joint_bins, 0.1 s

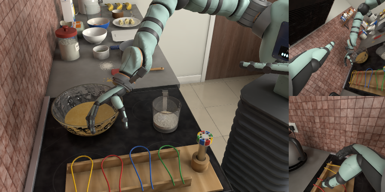R joints 102 49 -118 71 72 -15 124, 703 -172 203, 32 63 -71, 89 -45 0, 70, tips 13 -2 104, 17 81 105, 3 81 105. L joints 73 56 -30 82 138 -80 -9, 538 140 394, 15 -45 -88, -27 84 -47, 24, tips 47 -87 62, 22 -118 85, 3 -130 85. Torso joints 336. Base. Camera 927 267 657, -49 -64 -59, -79 61 0

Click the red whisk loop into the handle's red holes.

120 133 148 131 130 113 119 221 128 128 128 128 128 128 128 128 128 128 129 130 130 127 127 130 76 128 128 128 128 128 128 128 128 128 119 128 128 128
